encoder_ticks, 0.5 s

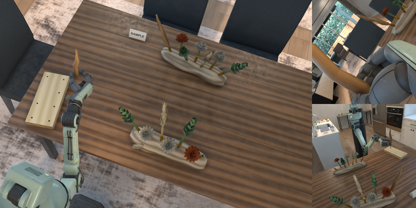R joints -52 20 123 -11 -61 101, 499 525 269, 18 98 -5, 97 -19 -15, 24, tips 20 32 148, 31 75 150, 8 76 150, -14 52 67. Torso joints 439. Camera 146 -364 1746, 35 31 -89, 78 -62 9
1459,2277,3448,1928,1352,3203,24,20,32,148,31,75,150,8,76,150,-14,52,67,439

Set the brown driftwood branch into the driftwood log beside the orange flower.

1694,2325,3585,2176,1144,3142,10,20,43,146,30,70,148,8,71,148,-14,52,67,439
